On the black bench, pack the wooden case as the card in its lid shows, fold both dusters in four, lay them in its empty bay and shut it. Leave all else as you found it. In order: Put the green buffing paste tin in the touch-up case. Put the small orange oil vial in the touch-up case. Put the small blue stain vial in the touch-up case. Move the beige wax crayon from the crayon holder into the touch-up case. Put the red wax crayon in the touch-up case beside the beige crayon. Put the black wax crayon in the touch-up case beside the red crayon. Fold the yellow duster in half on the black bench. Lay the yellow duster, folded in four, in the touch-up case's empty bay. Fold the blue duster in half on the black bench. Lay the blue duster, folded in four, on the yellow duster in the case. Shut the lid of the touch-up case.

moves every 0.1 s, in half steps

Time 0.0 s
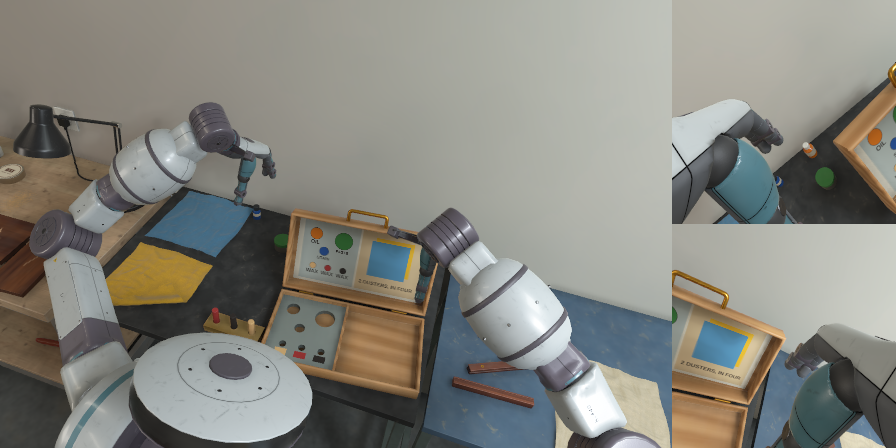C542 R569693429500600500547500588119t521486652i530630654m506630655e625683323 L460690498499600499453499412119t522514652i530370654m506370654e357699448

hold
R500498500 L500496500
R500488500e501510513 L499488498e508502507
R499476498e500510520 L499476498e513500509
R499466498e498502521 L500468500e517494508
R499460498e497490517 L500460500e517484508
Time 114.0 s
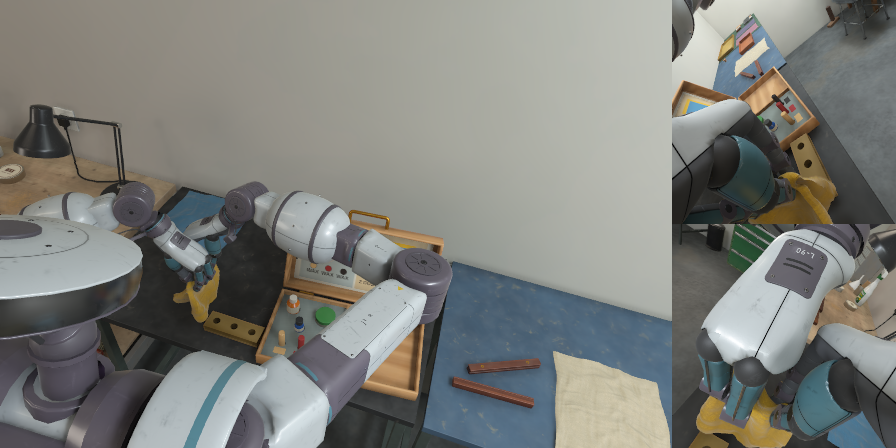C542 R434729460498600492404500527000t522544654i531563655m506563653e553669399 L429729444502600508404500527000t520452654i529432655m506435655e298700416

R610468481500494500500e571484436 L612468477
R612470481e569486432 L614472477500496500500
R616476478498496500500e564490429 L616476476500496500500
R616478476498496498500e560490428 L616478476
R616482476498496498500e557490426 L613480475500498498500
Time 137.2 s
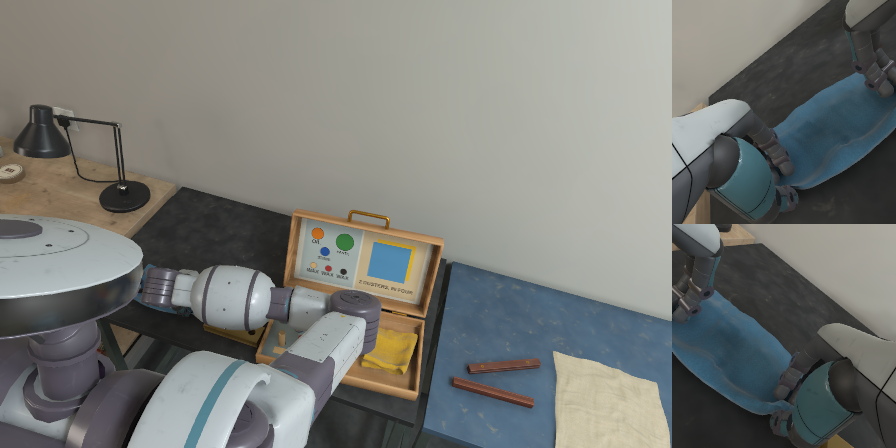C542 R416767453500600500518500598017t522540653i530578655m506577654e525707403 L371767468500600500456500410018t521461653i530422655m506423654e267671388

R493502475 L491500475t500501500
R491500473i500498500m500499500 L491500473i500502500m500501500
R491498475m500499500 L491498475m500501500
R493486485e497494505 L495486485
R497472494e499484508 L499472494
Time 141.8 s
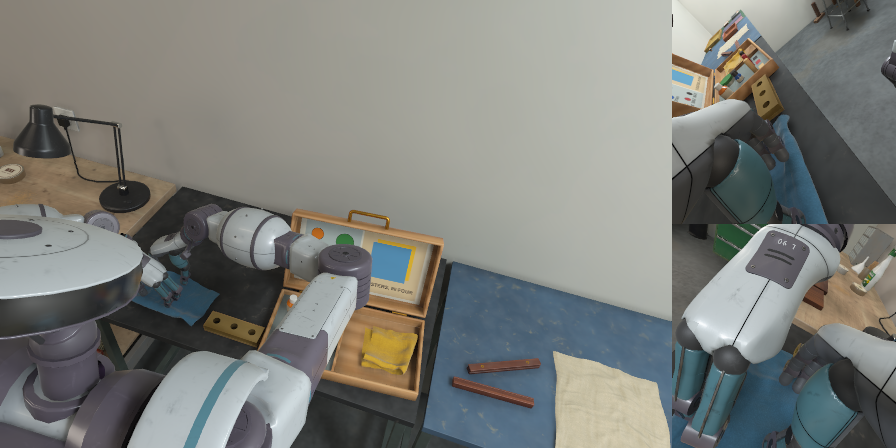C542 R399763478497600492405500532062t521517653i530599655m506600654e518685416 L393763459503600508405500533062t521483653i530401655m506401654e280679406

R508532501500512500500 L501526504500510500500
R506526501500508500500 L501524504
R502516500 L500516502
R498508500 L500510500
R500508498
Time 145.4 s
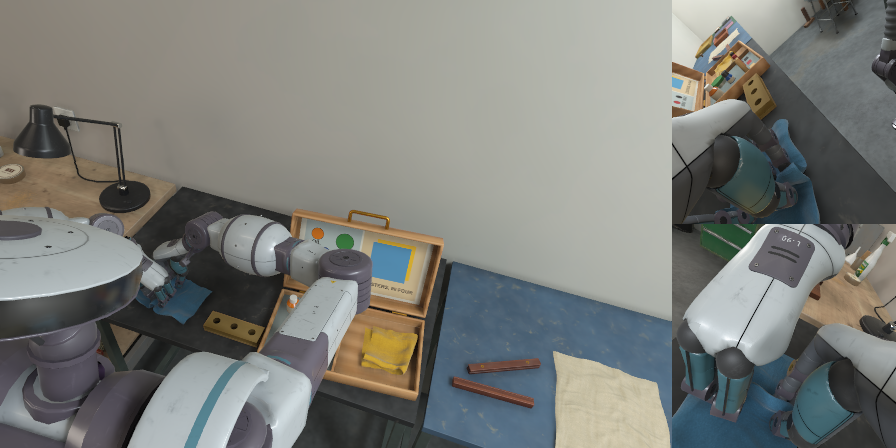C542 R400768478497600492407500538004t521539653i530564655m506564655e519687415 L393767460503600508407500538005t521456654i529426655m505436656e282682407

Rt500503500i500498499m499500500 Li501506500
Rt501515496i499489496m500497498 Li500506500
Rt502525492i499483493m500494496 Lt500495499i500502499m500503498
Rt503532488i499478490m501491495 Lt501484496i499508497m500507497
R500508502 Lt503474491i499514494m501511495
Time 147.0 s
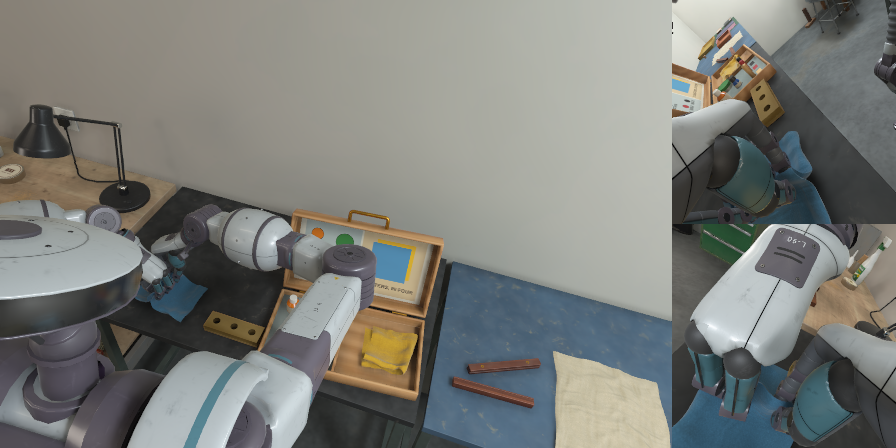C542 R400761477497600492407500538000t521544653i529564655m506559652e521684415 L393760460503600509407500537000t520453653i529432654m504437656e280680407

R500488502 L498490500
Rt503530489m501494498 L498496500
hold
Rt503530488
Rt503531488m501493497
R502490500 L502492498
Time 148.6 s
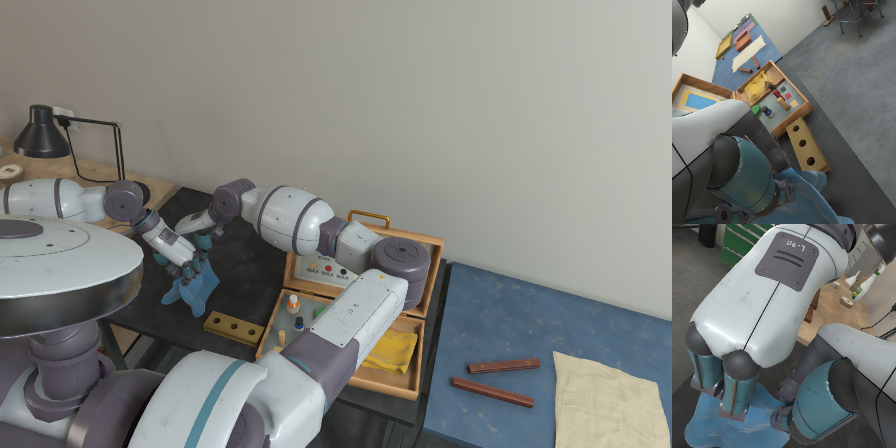C542 R425733468497600493404499529000t522544653i529564655m506559653e544669406 L420732450502600508404500529000t520453653i529432654m504437656e288676417

R600464467498494500500e577484443 L603466463500494498500
R604466466498494500500e574486439 L605468464500494500500e573506562
R606468466498494498500e573486435 L607468464e579504563
R608468468498494498500e571486432 L610470465500496498500e587506561
R610474467e566488429 L609476463500496498500e592510558
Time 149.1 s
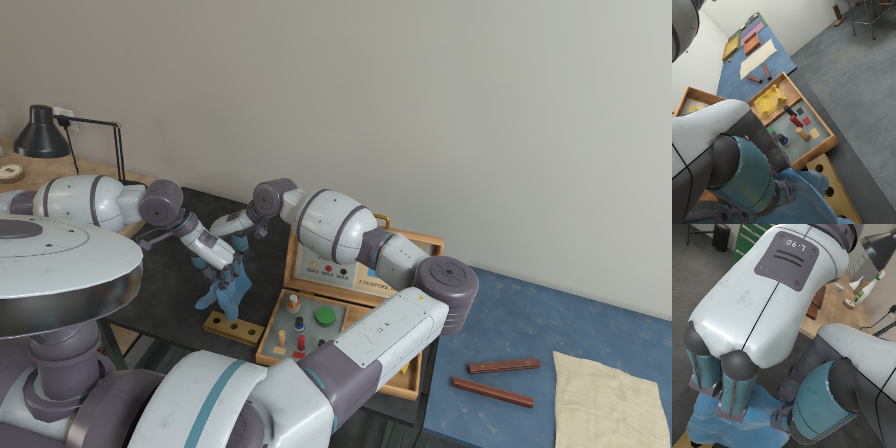C542 R450725459498600492403500525000t522544653i529564655m506559653e562665391 L446725442502600508403500524000t520453653i529432654m504437656e307677432

R610478469498496500500e565490425 L610480465500496500500e600510557
R613480471e561490424 L612482467500496500500e608508553
R615486471e557492422 L614488469e611510551
R617488472500498498500e552494421 L614490469e614510544
R617492472e547494422 L614494469e617508537
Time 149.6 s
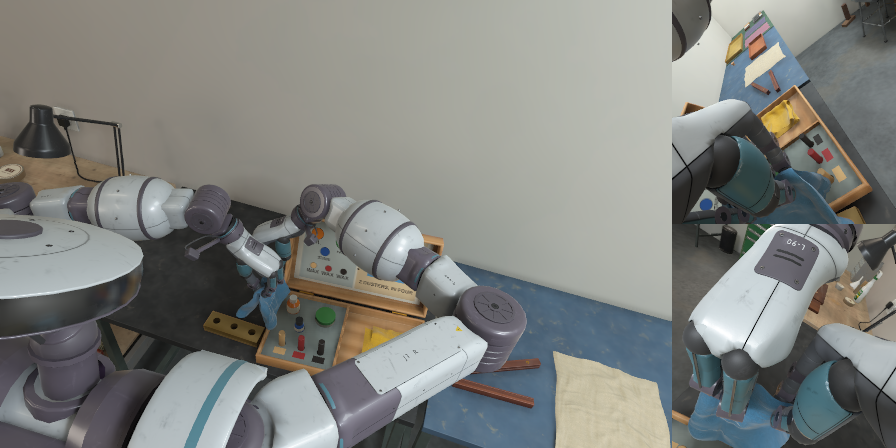C542 R478721452498600492403500523000t522544653i529564655m506558653e577663371 L474721434501600508403499523000t520453653i529433654m504437656e334679446

R617494474e543494423 L615496471e618508531
R615496474498498500500e539494424 L615500471e619508525
R617498474e535494426 L617500472e619508518
R618498476e531494427 L617500472e618504513
R618500476e528494430 L615502473e617504507
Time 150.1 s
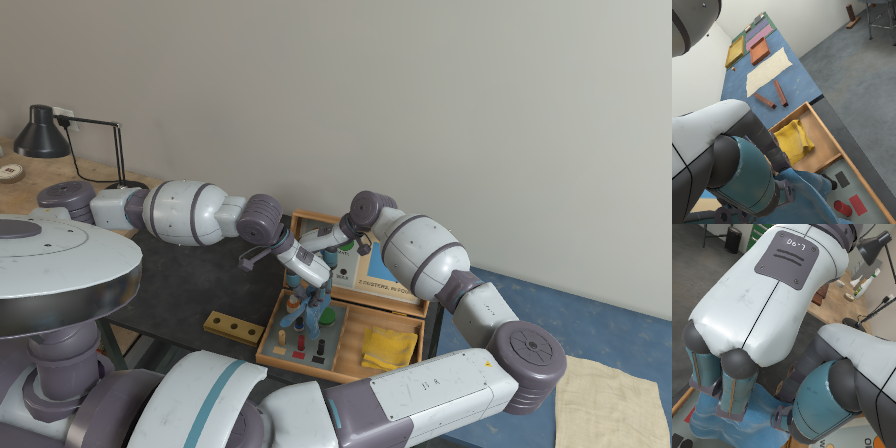C542 R506720445497600492403499522000t522544653i529564655m506559653e587662352 L502720428501600508403499523000t520453653i529433654m504437656e364680452

R613506475e523496437 L611508471e612506502
R607516476e520498441 L605518474e605512495
R596532480e513504451 L593536477e592520489
R583548485e509510462 L582552481e576528484
R567562488e505514473 L566566484e559536481
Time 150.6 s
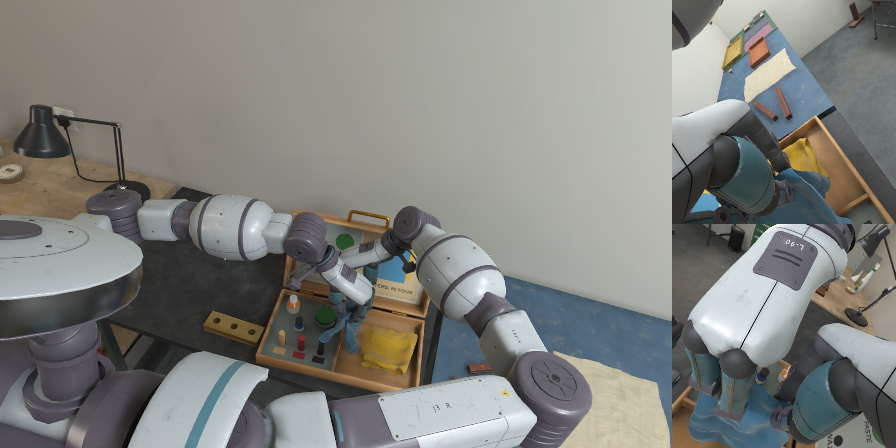C542 R530728440497600491403499522000t522544653i529564655m506559653e591663338 L526727422501600508403499522000t520453653i529433654m504437656e389683450

R553572490e503518481 L550574487e545542479
R547572491e501518486 L543576488e537542481
R547570491e502518487 L545572490e537540479
R551562490e502514487 L550564487e543534478
R553558490 L552562486e544530475
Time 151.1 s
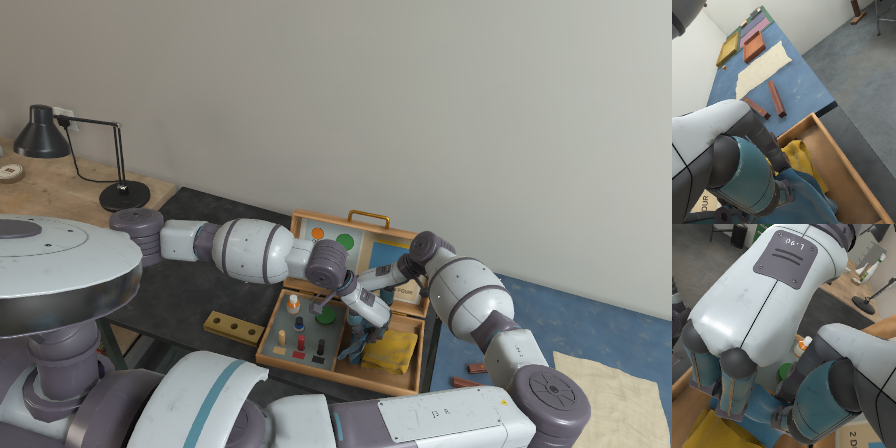C542 R542744437498600491402500522000t522544653i529564655m506559653e591667335 L538744420501600508403500522000t520453653i529433654m504437656e400692445

R553556490 L550560485
R549552491 L546556487
R545548492 L543552488
R542544494 L541548490
R540538495 L537542491
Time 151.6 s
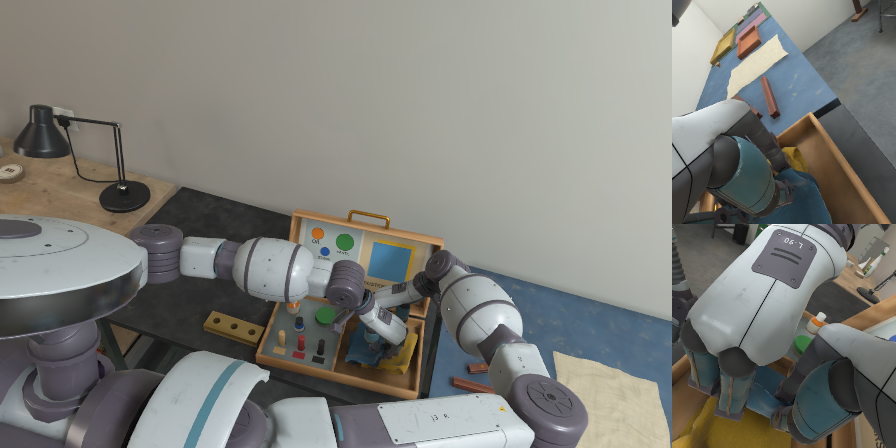C542 R553757435498600491402500522000t522544653i529564655m506559653e591670333 L549756417501600508403499522000t520453653i529433654m504437656e411698439

R535530493 L535534491
R528516495 L527520491
R514506499
hold
R500500502
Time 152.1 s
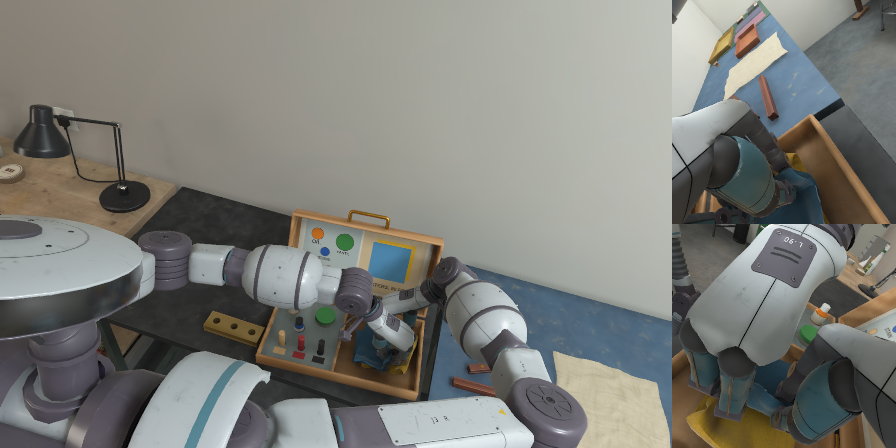C542 R557760433498600491402500522000t522544653i529564655m506559653e591672332 L554759416502600509403500522000t520453653i529433654m504437656e416700436

hold
L500504498
hold
Rt502523492i500485494m500499498 Lt503479491i501510495m502506495
R502500502t501507497i501501498m500510500 L500504498t502495497i501499499m502495498
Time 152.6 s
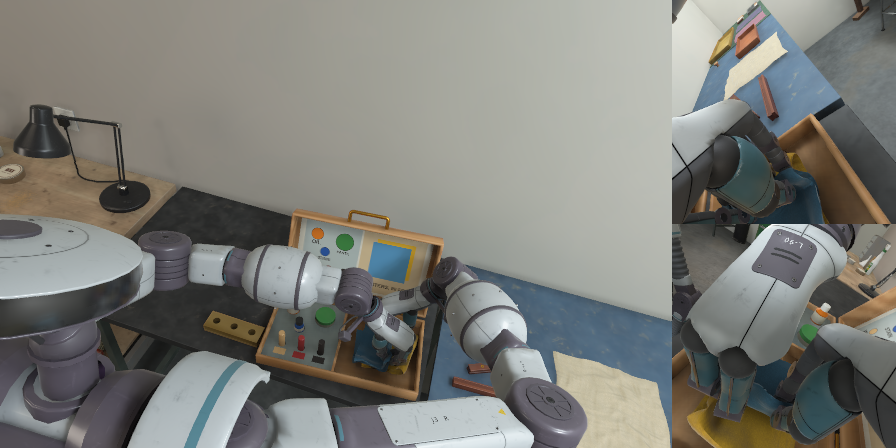C542 R558760433498600491402500522000t522544653i530565655m506559653e591672332 L554760416502600509403500522000t521452653i530432654m505435655e416700436

R502502502t500496500i501513501m500514501 L502506498t501507500i501492501m501486500
R504502501t499493500i500513499m500517502 L504506497t500510501i500491501m501488499
R508502499t499491501i500512499m500512502 L507504497t500511501i500491501m500490499
R513502495t500496500i500504499m500506500 L514502497t500505500i500496500m500497499
R521502494m500501500 L522502496t500501500i500499500
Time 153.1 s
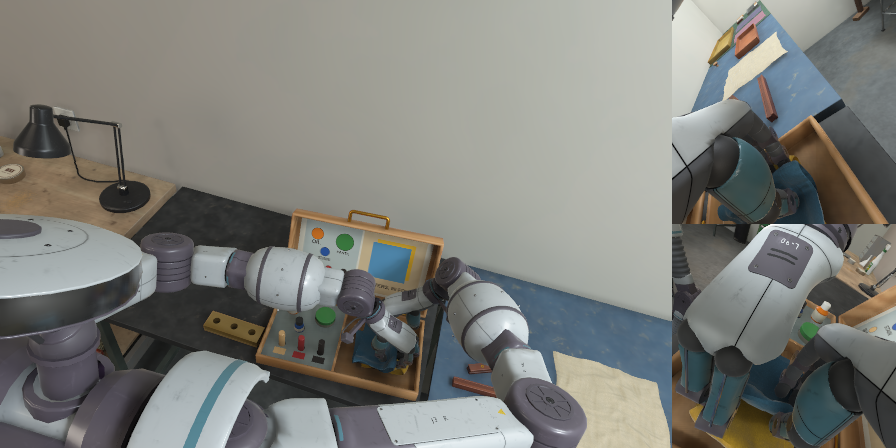C542 R560761433498600491402500522020t521538653i530579654m506578654e591672332 L556760415502600508403500522020t521462653i530422654m506421654e417701435

R529502493i500498500 L529502495i500501500m500501501
R531500492 L531500492e531492490
R529498493e503492493 L529498493
R518486497e503486495 L518486497
R508470499 L506470499
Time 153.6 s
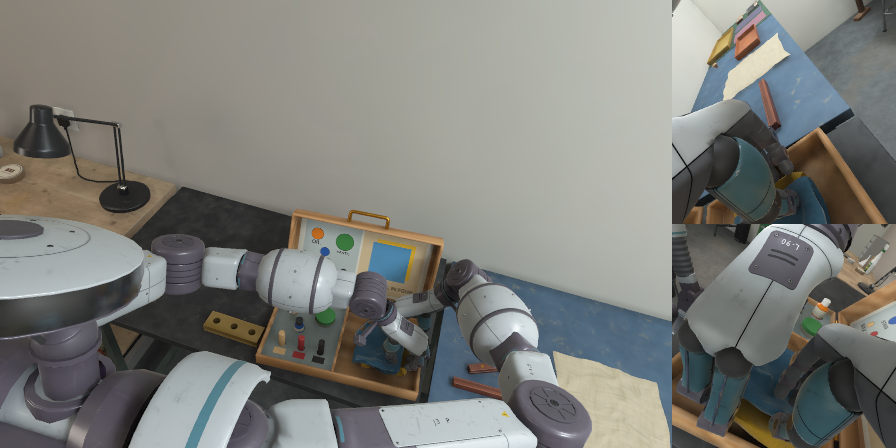C542 R566759432498600491402500522018t522539653i530577654m506577655e592671330 L562759414501600508403500522019t521462653i530422655m506422655e424699433

R500456500 L498456502
R498456500 L498456500
R498470500 L500470500
hold
hold
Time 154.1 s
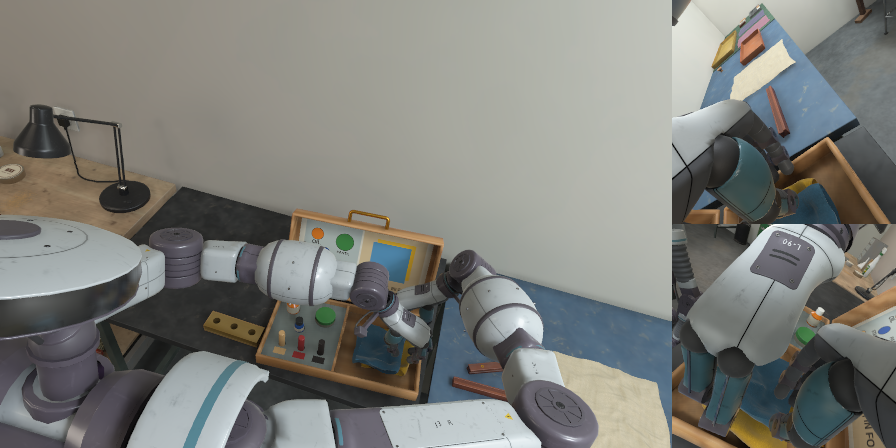C542 R566752432498600491402500522018t522539653i530577654m506577655e592668329 L562752414502600509403500522019t521462653i530422655m506422655e424696434

hold
hold
R501480504t500496500i500505500m500504500 L495478497t500503500i500496500m500497500
R503460507t500492500i500508500m500508500 L489452494t500507500i500493500m500493500
R512436512t500490500i500510500m500510500 L484424493498496498500t500509500i500491500m500491500e486458523
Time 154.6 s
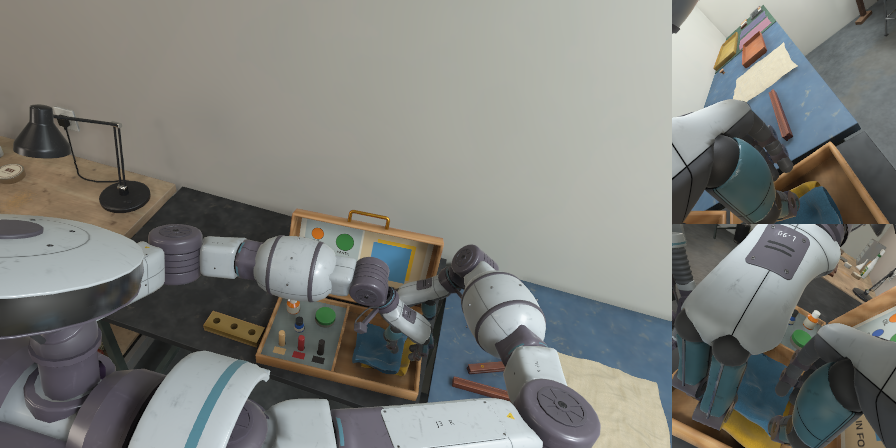C542 R567747433498600491402500522029t521534653i530583654m506583654e592667329 L561746413502600509402500522028t521466653i530418655m506418655e423694436

R526430509 L480416493496490499500e484428534
R554438504 L482422503493480497500e480432534
R579458496 L484438513489472496500e474458525
R598480490 L485458517485466495500e471476522
R604484491 L490462520487464494500e473466521
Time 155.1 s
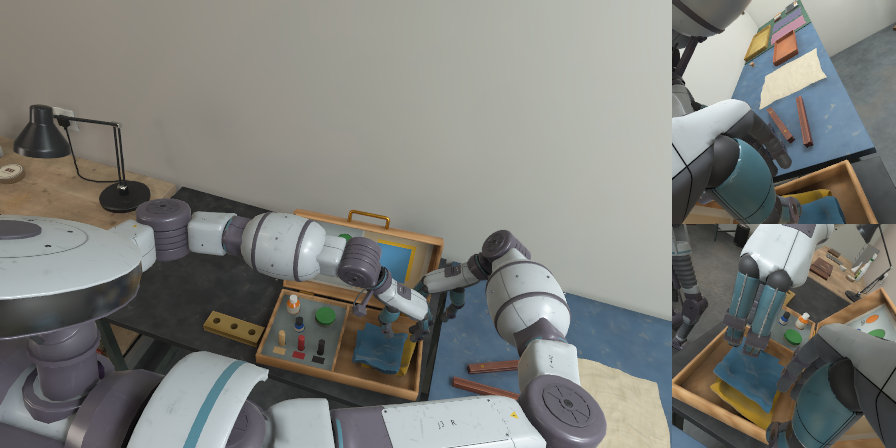C542 R584735433498600491402500522039t521528653i530588654m506588655e593664329 L557729415505600501400505500038t521471653i530413655m506413655e418682443

R603490487500500500500 L488468523487464494500e475474517
R601490487 L488470523487464494500e476494511
R599490488 L485470529486462492500e473504509
R592492489 L484470534486462492500
R574494492 L482466544487464494500
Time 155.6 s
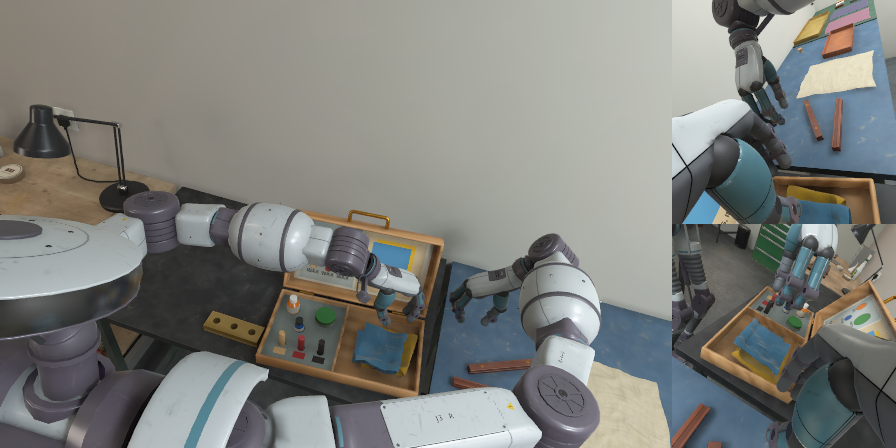C542 R608733429497600492403499522039t521528653i530588654m506588655e592664333 L554721422512599492406509468038t521471653i530413655m506413655e411679446

R554496494 L479464553487464494500
R528498497 L477462563487464494500
L473462574487462494500
L469456587487464494500e464490513
L467456598487464494500e460486514
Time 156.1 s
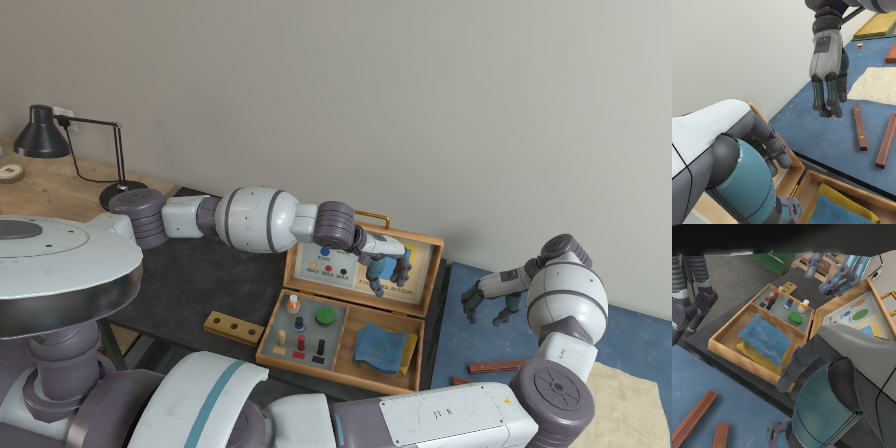C542 R613732429498600491402500522039t521528653i530588654m506588655e592664336 L547711439520597485421507439038t521471653i530413655m506413655e403680448

L465452606489464494500e462484513
L464456604489464494500e465486511
L466454604489464494500e469484510
L466454604487464494500e475482509
L466454604487464494500e479482508
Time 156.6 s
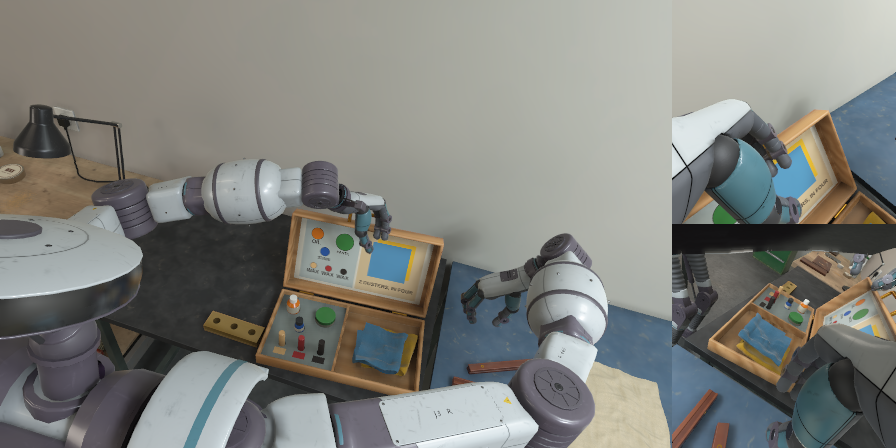C542 R613732429498600491402500522039t521528653i530588654m506588655e592664336 L539700465531594482444502417038t521471653i530413655m506413655e395676451

L466456604489466494500e483482507
L472464603489468494500e489484504
L479478597491470496500e498486502
L493494581493476497500e508492501
L503506558496486499500e512498498
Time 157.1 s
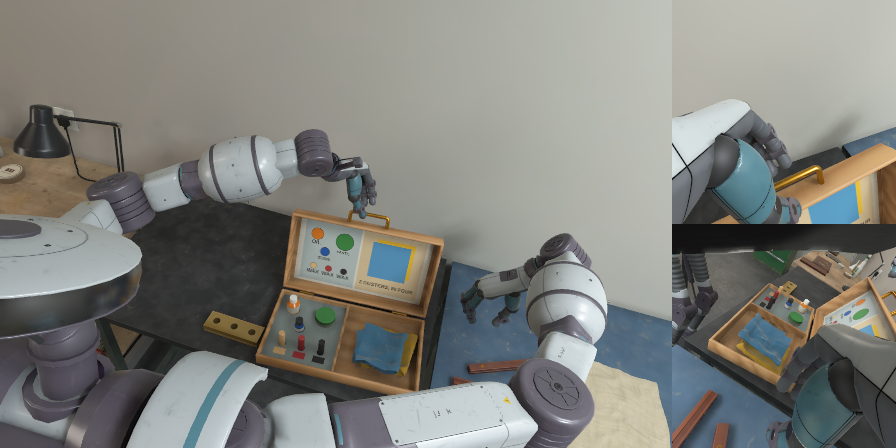C542 R613732429498600491402500522039t521528653i530588654m506588655e592664336 L534694489539591482466496406038t521471653i530413655m506413655e393672452

L506510531500494498500
hold
L500502500502498500500
L498500498
R500500500
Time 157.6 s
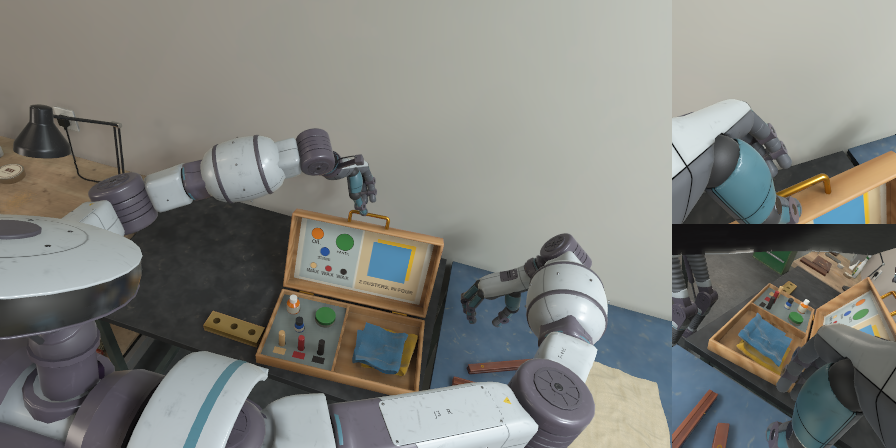C542 R613732429498600491402500522039t521528653i530588654m506588655e592664336 L535694491540590483468497405038t521471653i530413655m506413655e394673452

L504510501t500496500i500503500m500504500
L511524504t500494500i500505500m500506500
L517534503
L518538499t500495500i500505500m500506500
L513530495t500496500i500505500m500506500
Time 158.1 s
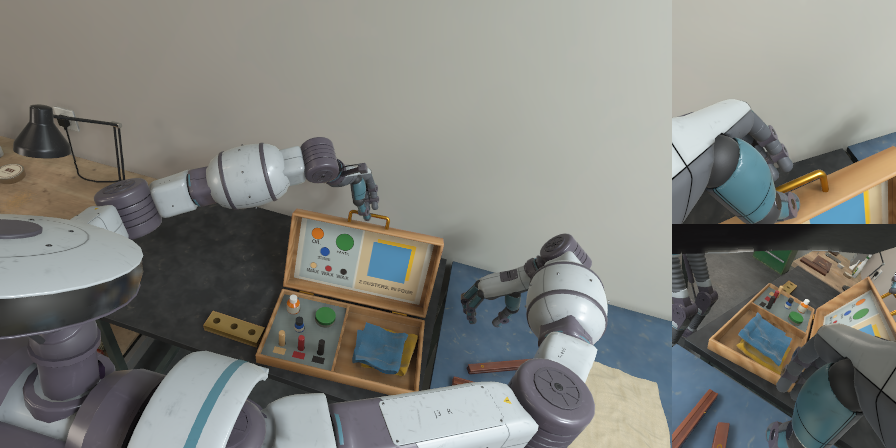C542 R613732429498600491402500522039t521528653i530588654m506588655e592664336 L538701492539590483468496405024t521464653i530419655m506420655e397675451

L507520497t500496500i500505500m500506500
L502508500t500496500i500505500m500506500
Lt500496500i500505500m500506500
Lt500496500i500505500m500506500
Lt500496500i500505500m500506499
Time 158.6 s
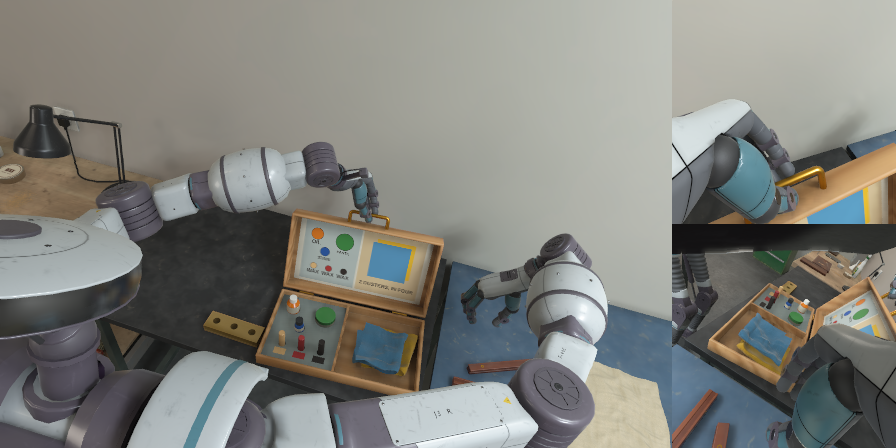C542 R613732429498600491402500522039t521528653i530588654m506588655e592664336 L538703491539590484468497405010t521458653i530426655m506430655e397677450

Lt500496500i500505500m500506499
Lt500495500i500501500m500505500
Lt500498499i500503499m500501499
Lt501493498i500506498m500502499
Lt501488496i499509497m500504497
Lt501487495i499510496
Lt501486495i499511496m501506497
L499498496t501487496
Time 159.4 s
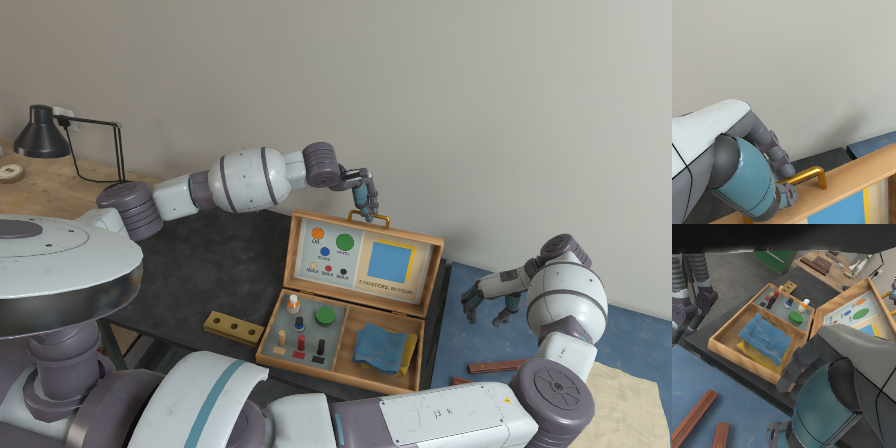C542 R613732429498600491402500522039t521528653i530588654m506588655e592664336 L538703492540590484468497405004t521455653i529429655m505433654e397677450

L496490478504500499500
L490480457510500498500m500505498e477496506
L485472430516502497500e467496506
L480470412518502497500e465500507
L477474400520502496500e466504504
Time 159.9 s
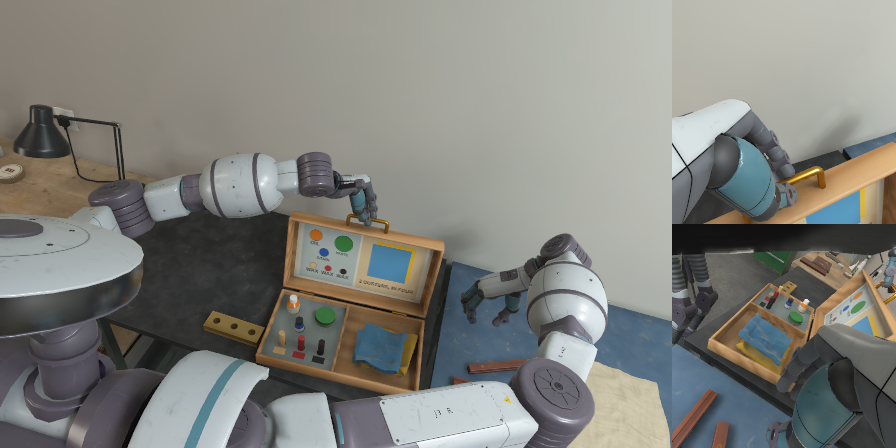C542 R613732429498600491402500522039t521528653i530588654m506588655e591664336 L536698480541591492468507405004t521456653i529429654m505433655e391677451

L477482398520500496500e474508503
L477488398520500496500e480510500
L477496398520500496500e486512499
L477504398520502496500e491514498
L477512398520502496500e497518496
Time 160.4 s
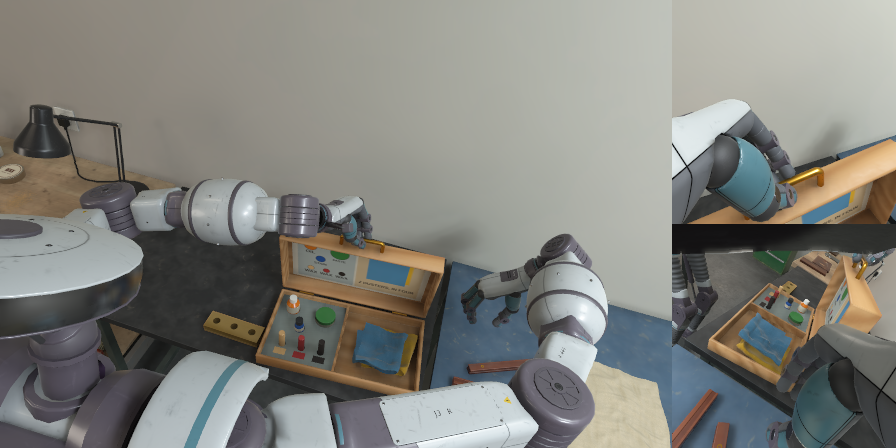C542 R613732429498600491402500522039t521528653i530588654m506588655e592664336 L530696456546588509469526408004t521456653i529430654m506433654e387680451

L477518400520502496500e503522495
Re502492500 L477526400520500498500e511524492
L476534405520500498500t502485495i500508497e514528489
L477540407520500496500e518530488
L477546411520500496500e522534486
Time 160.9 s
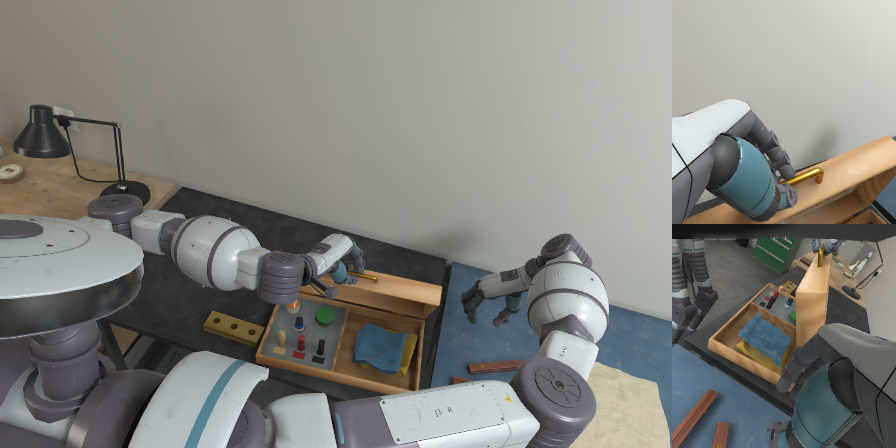C542 R613732429498600491402500522039t521528653i530588654m506588655e592663336 L525702433549583525471543415004t521457653i530431654m506434654e389687449

L480552412520500496500e526536485
L481558418522500498500e527536481
L481566420522502498500e529540478
L482572426520500496500e529542478
L483576432520500496500t502488496i500504499m500502499e528548474
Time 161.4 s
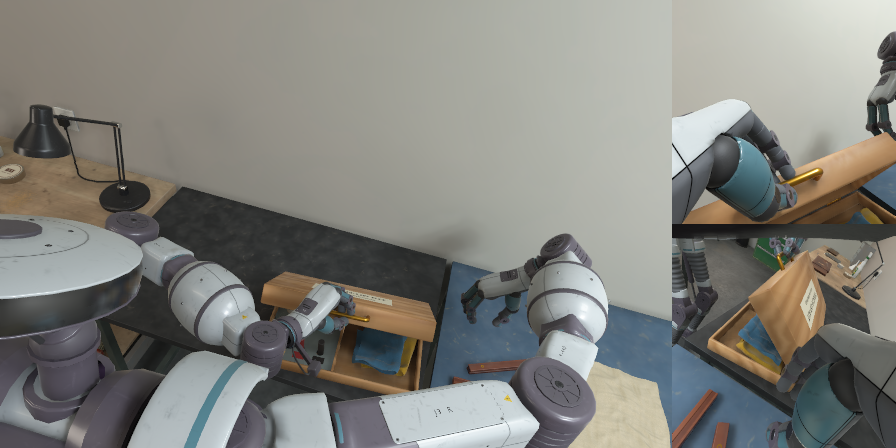C542 R613732429498600491402500522039t521528653i530588654m506588655e592663336 L521717413553575540473560425004t521457653i530431654m506434654e395697444

L485576440518500497500t502487496e513574463
L487572450518500499500t502488496e494600448
L490568459516500499500t502488497e478614439
L492562467516500497500t502487496m501504498e470608436
L493562471514500497500t502486496i500506498m501505498e461602434
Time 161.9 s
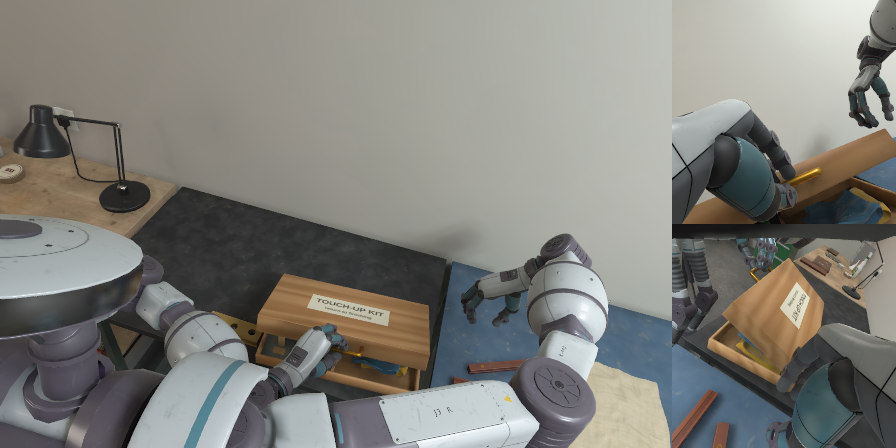C542 R613732429498600491402500522039t521528653i530588654m506588655e592663336 L518734401555566551474571435005t521456653i530431654m505432655e394720432

L493564475514500497500t502484495i499507498e459596430
L494562479513500495500e462580436
L494562481513500495500e473556452
L495558487512500498500m500506497e476544460
L496550491510500498500e474542460
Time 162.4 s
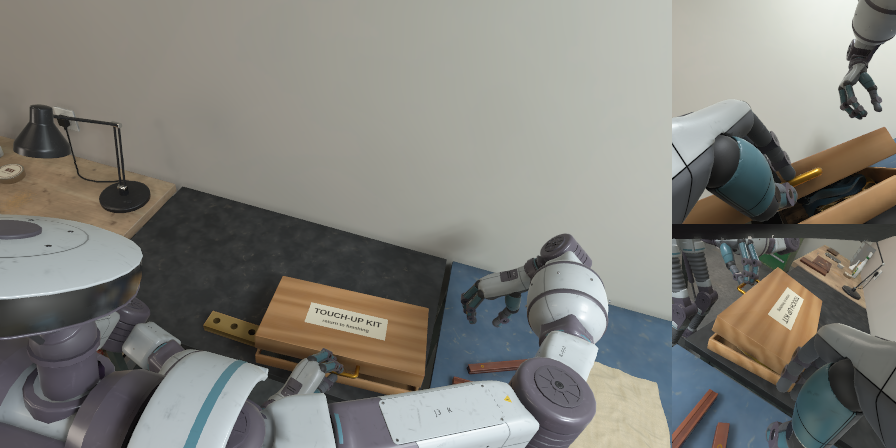C542 R613732429498600491402500522039t521528653i530588654m506588655e592663336 L517749396556558559477579444004t521456653i529431654m506432655e386738418

L497532494506500499500e480530471
Le492512487
hold
hold
hold
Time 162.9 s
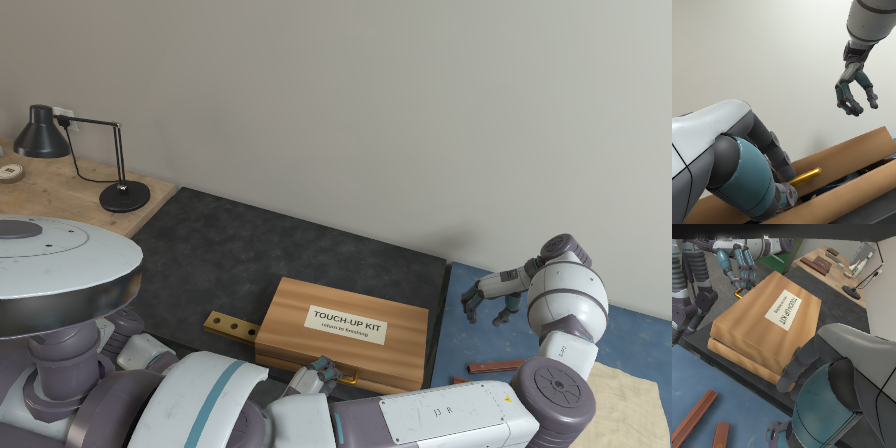C542 R613732429498600491402500522039t521528653i530588654m506588655e592663336 L517753395557556560477581446004t521456653i529431654m505432655e384742414

L500500500500500500500
L500504500
L498506500
L498508500502500500500t502489497i500503499m501505498
L500508500
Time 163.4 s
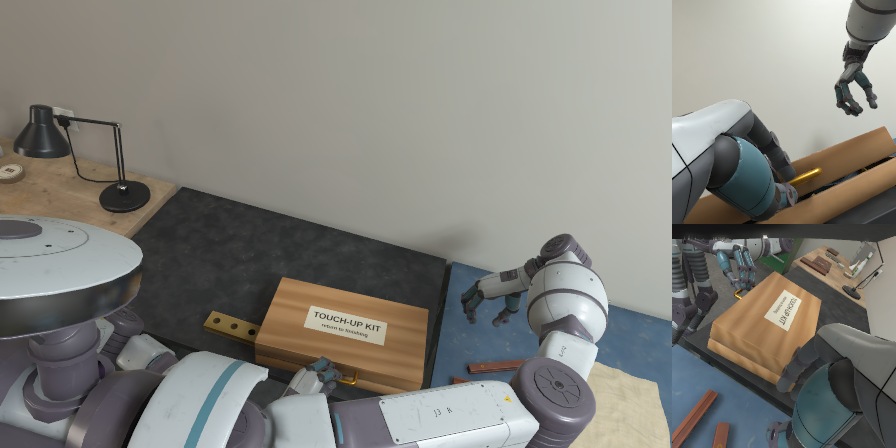C542 R613732429498600491402500522039t521528653i530588654m506588655e592663336 L517754395557555560477582447004t521456653i529431654m506432655e384742413

L500510500t502487496i500504498m501505497
L500508500t502485495i500505498m500506497
L500508500502500500500t502486496i500504499
L500506500t502489497i500503500m500505498
L500508500
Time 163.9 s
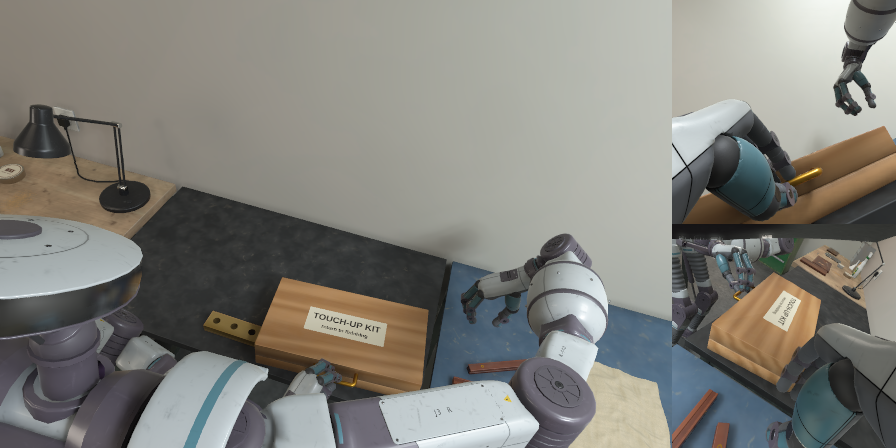C542 R613732429498600491402500522039t521528653i530588654m506588655e592663336 L516755395558555561477582448004t521456653i530431655m505432655e383743413

L500510500t502489496
L500500500500500500500t502487496i500506498m501506497
Lt502487496i500507497m501508496
Lt501488496
hold
hold
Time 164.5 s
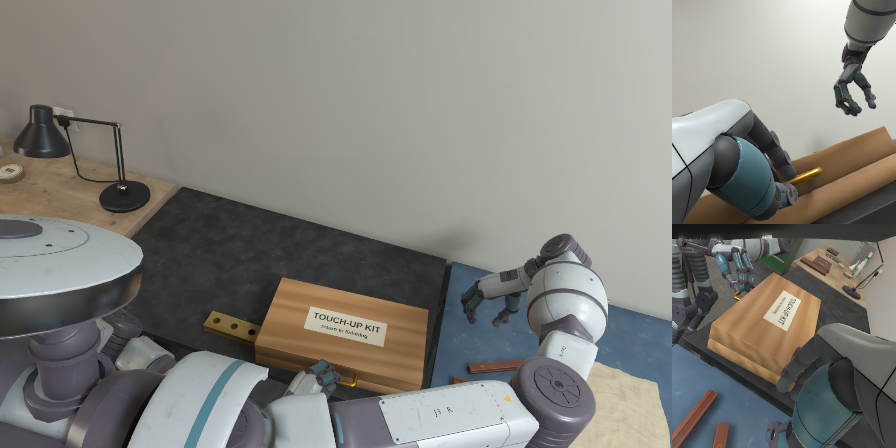C542 R613732429498600491402500522039t521528653i530588654m506588655e592663336 L516755395558554561477582448003t522455653i530431654m506432655e383743412

hold
Lt501490497i499505498m500506497
L500498500t500496499i500502499m500502499
Lt500501500i500499500m500499500
L498498498
Li500499500m500499500
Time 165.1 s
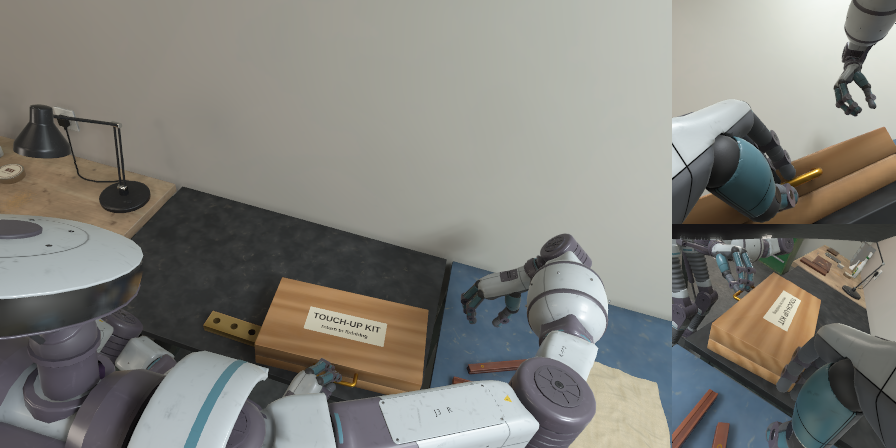C542 R613732429498600491402500522039t521528653i530588654m506588655e592663336 L516755395558554561477582448007t522457653i530430654m506430655e383743412

L498498498t500500499i500499500m500499500
L498498498t500502500i500497500m500497500
L495496495t500507500i500494500m500493499
L485486486t500510500i500490500m500489499
L476472478t500511500i500489500m500488499
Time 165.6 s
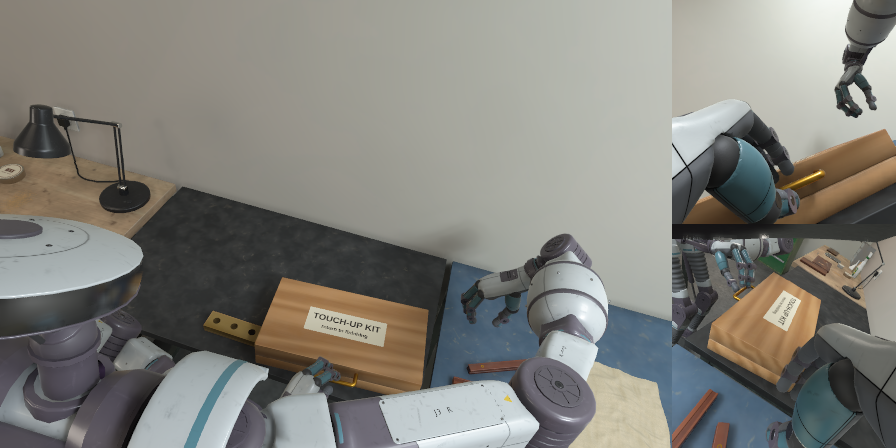C542 R613732429498600491402500522039t521528653i530588654m506588655e592663336 L514753393558555561477582448023t522464653i530422654m506421654e382743412

L465452476t500511500i500488500m500488500
L460434481t500511500i500488500m500489500e469514485
L459422489t500509500i500491500m500491500e465510488
L459422497t500505500e474500501
L468430502502500500500e488488514
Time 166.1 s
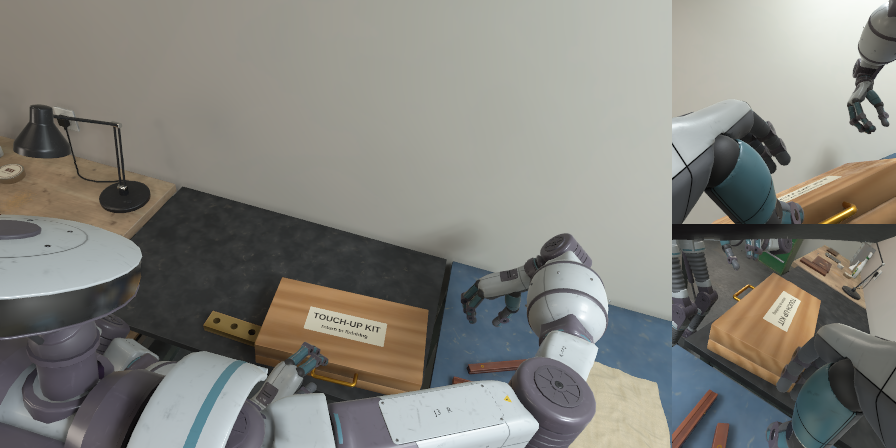C542 R613732429498600491402500522039t521528653i530588654m506588655e592663336 L504736390558555561477582448050t521477653i530408654m505407654e376744411

L476450502e494490511
L488472500
hold
hold
hold
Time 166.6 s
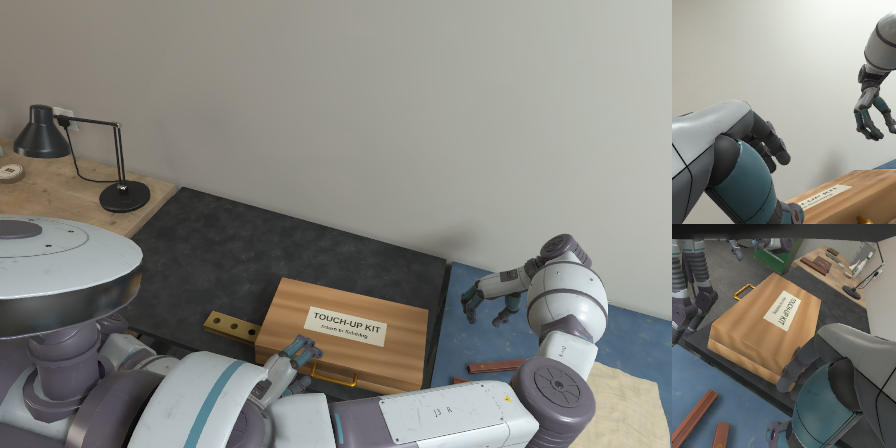C542 R613732429498600491402500522039t521528653i530588654m506588655e592663336 L502731390557555561477582448050t521478653i530407654m505407654e374743413

hold
hold
hold
hold
hold
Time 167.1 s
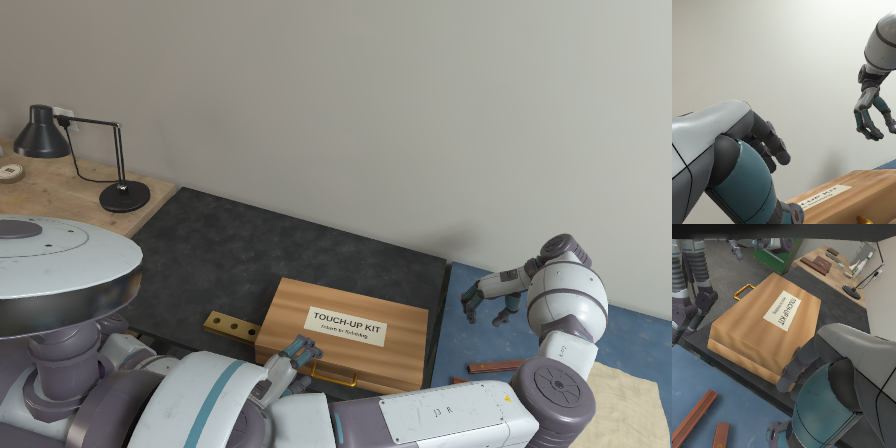C542 R613732429498600491402500522039t521528653i530588654m506588655e592663336 L502731390557554561477582448050t521478653i530407654m505407654e375743413

hold
hold
hold
hold
hold
